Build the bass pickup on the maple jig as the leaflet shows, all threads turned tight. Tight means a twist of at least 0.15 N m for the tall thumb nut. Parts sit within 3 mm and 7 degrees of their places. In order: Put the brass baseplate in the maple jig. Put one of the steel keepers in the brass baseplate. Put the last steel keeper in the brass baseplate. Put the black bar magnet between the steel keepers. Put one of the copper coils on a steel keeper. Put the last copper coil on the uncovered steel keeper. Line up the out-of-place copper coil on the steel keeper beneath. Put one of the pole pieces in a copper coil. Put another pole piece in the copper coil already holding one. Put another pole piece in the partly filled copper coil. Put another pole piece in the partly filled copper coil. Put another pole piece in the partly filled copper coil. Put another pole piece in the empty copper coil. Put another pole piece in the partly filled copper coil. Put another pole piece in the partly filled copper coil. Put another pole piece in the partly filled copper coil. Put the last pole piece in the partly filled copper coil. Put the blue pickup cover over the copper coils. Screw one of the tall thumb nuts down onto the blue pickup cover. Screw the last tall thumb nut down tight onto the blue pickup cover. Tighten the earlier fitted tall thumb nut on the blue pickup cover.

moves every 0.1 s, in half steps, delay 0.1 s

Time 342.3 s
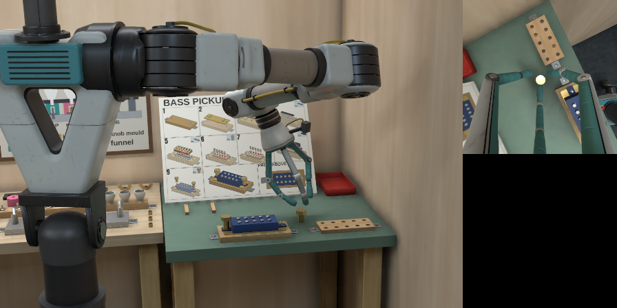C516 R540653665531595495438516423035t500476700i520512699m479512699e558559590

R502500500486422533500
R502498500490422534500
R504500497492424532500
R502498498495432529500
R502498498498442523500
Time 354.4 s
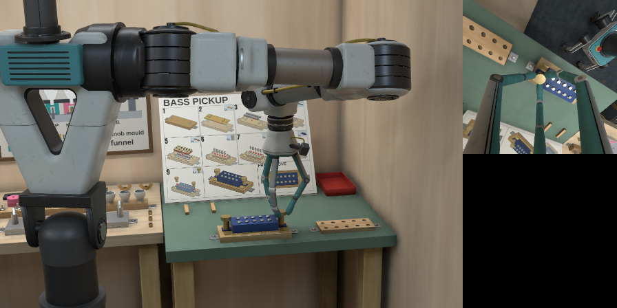C516 R526654648500600500402500518019t500484699i514508698m486507699e565557569

R496498499500652500500
R498498500500652500500
R498498500500652500500
R498500500500652500500
R498498500502652500500e501500496
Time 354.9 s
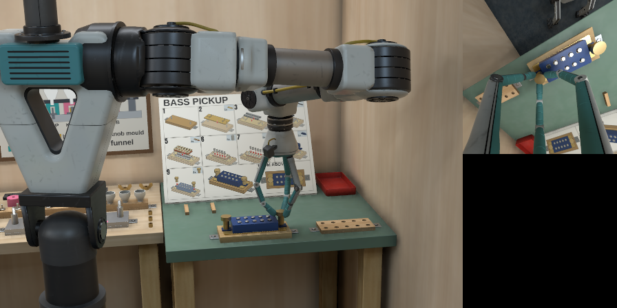C516 R526654648500600500457500590019t500484699i514508698m486507699e565558569

R498500498502652500500
R498498498502650500500
R498498500500650500500
R498498500500650500500i484490494m516492495
R498500500500652500500
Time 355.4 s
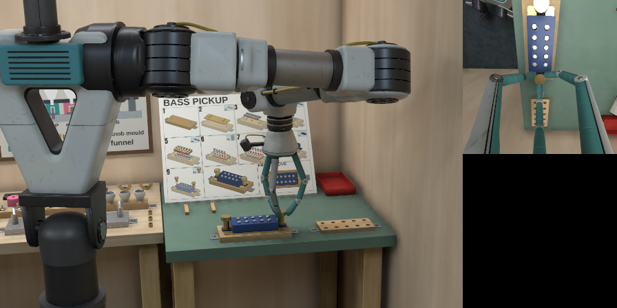C516 R526654648500600500564500576019t500484699i514508698m485507699e565559569

R498500500502652500500e501500496
R498500498502652500500
R498498498502652500500
R498500500500652502500m517492494
R498500500500644502500
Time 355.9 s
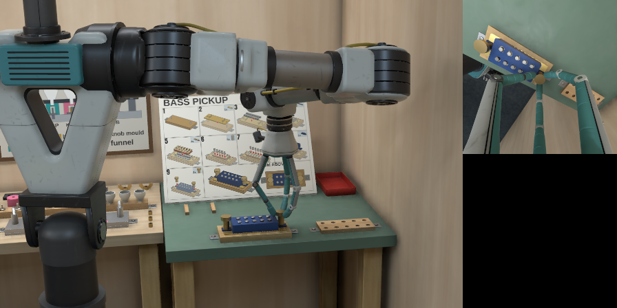C516 R526654648500600500598500482019t500484699i514508698m485508699e565560569

R498500500500604500500
R498498498502560500500
hold
hold
hold
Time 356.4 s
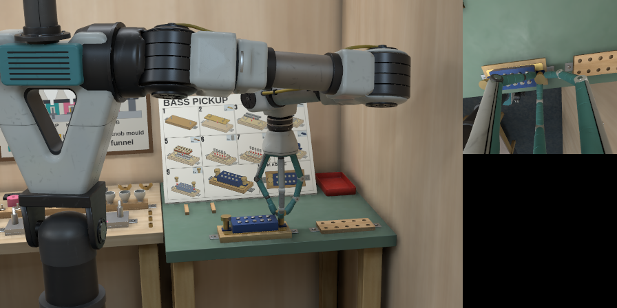C516 R526654648500600501586500449019t500484699i514508698m486508699e565560568

hold
R498500500t500506498i492495497m509495497
Rt500499500i500500501m500500501
Ri501500500m499500500
Rt500499500i501501500m499501500
Rt500498500i502501499m499501499
Rt500497500i503501500m498501500
Rt500497500i502501500m498501500
hold
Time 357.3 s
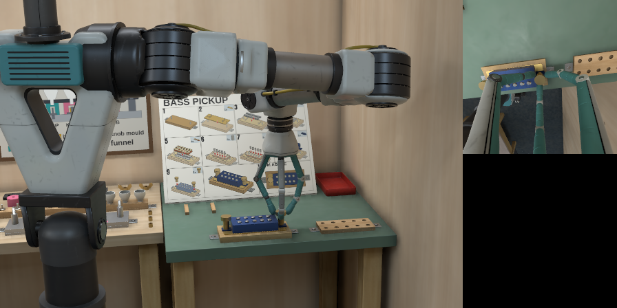C516 R526654649500600501586500449028t500480699i517510698m482510700e565560568

R497496496498476500500t500499500i501501500m498501500
R498494498498432498500t500498501i502501501m499501500e499492506
R498494498498390498500
R498496498500366500500
R498498498500356500500
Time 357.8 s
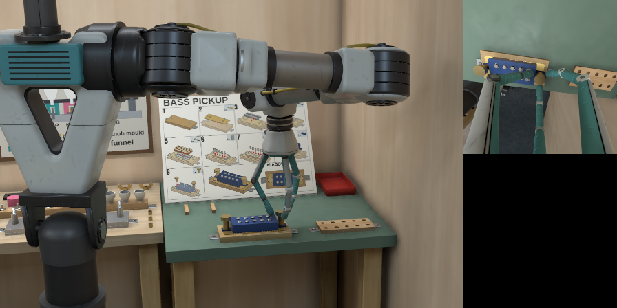C516 R526654649500600500600500503032t500477700i519511699m480511700e565559569

R498498498500354500500
R498496498500352500500e500492502
R498496498498352500500
R498496498498352500500
R498498498498352500500
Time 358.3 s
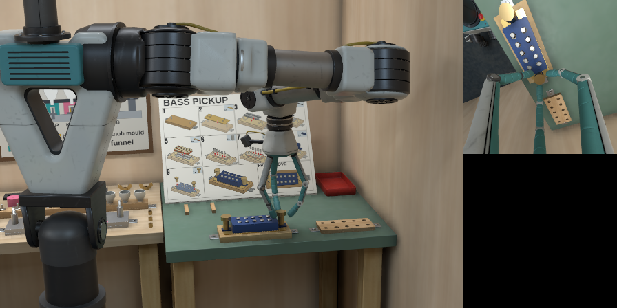C516 R526654649500600500549500587032t500477700i519511699m480511700e565558569

R498498498500352500500
R498498498500352500500
R498498498500352500500e502492498
R497498496500354500500
R498496498500354500500
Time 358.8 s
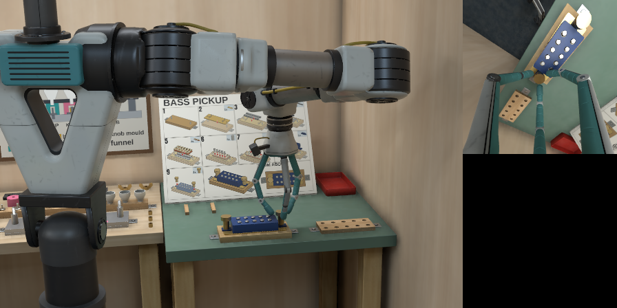C516 R526654649500600500452500588032t500477700i519511699m480511700e565558569

R498496498498352500500
R498498498498352500500
R498498498498352500500
R498498498500352500500e500494500
R498496498500352500500
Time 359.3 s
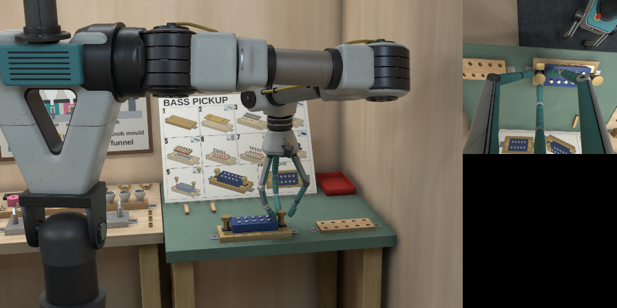C516 R526654648500600499401500515032t500477700i519511699m480511700e565558570

R498496498500352500500
R498496498500352500500
R498498498500352500500
R498498498500352500500e502492498
R498498498500352500500
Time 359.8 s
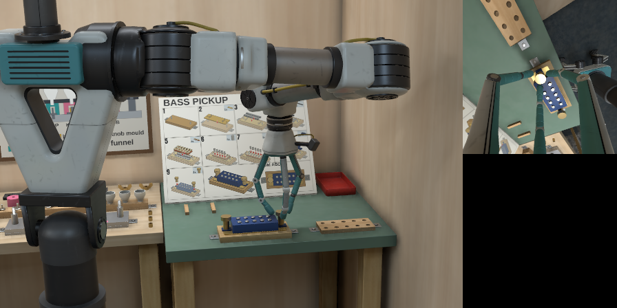C516 R526654649501600500444500417032t500477700i519511699m480511700e565557570

R498498498500352500500
R496496499500352500500
R497498496498352500500
R497496496498378500500
R498498498500420500500
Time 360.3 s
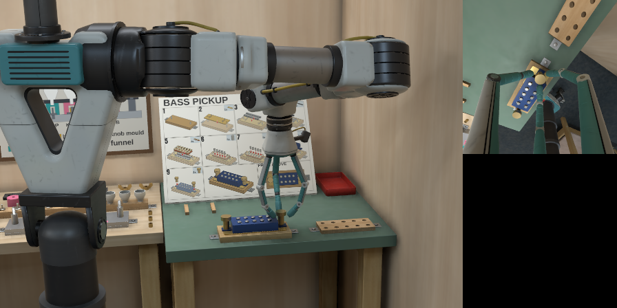C516 R526654648501600499536499407032t500477700i519511699m480511700e565556570

hold
hold
hold
hold
Rt500503500i498499500m503499500
Rt500509500i493496500m508496500
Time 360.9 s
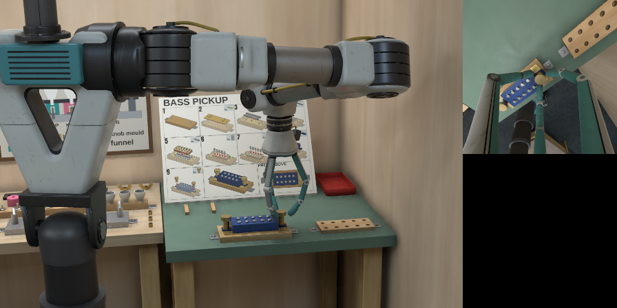C516 R526654649501600500546500411031t500478700i519511699m481511700e565556570

Rt500513500i490494500m511494500
Rt500507500i494497500m505497500
Rt500502498i496498498m505496497
Rt500507496i490494495m511493494
R498498498500508500500t500511495i485492493m516490493
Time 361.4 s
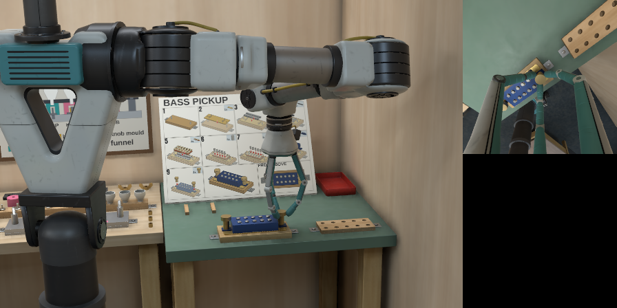C516 R526654649501600500546500411021t500484700i515509700m485509700e565556570

R498496498500546500500i486493494m515491494e500496500
R498496498500590500500
R498496498500624500500t500507497i490495496m511493495
R498496498500640500500
R498496498500646500500i489495496m511493496
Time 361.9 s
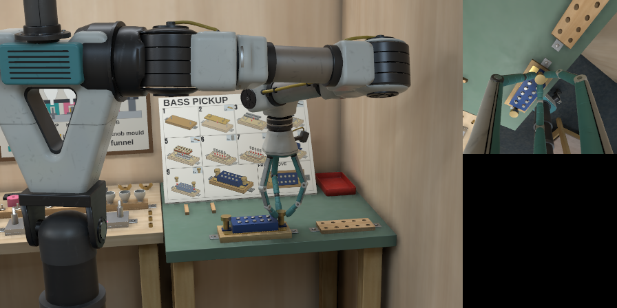C516 R526654649500600499500499400020t500485699i515508699m486509699e565556570

R498496498502648498500t500508498i488495496e501502496
R498496498502648498500t500510497i486494495m512491495
R496496499500648498500t500508498i488495496m511492496
R496496499500648500500t500509497i486494495m513491495
R496496499500648500500t500511496i484493494m514490494e500498500
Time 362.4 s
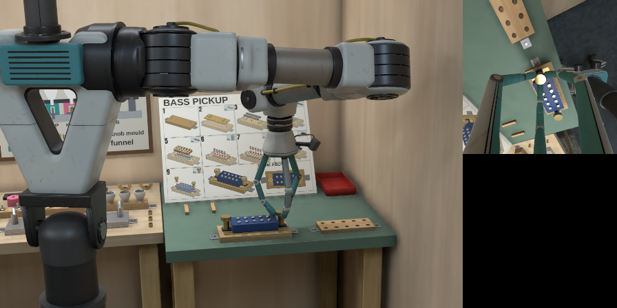C516 R526654648500600499415500447020t500484699i515508699m486509699e565557570

R496496499502648500500t500512496i483493494m515490494
R496496499502648500500
R496496499502648500500
R496496499500648500500
R496496501500648500500
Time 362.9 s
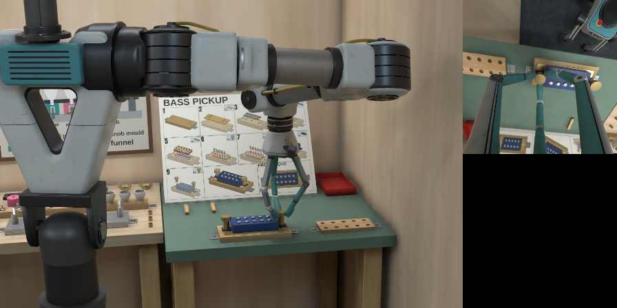C516 R526654648500600500411500545019t500484699i514507699m486508699e565558569

R496496501500648500500e500500500
R496496501500648498500
R498496500500648498500
R498496500500648498500
R498496500502648500500
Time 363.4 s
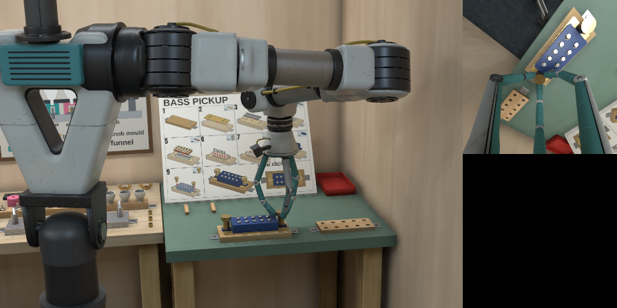C516 R526655648500600499502501600019t500484699i514507699m485508699e565558570

R498496500502648500500
R498496500502648500500e500500498
R498496500500648498500
R498496500500648498500
R498496498502648498500
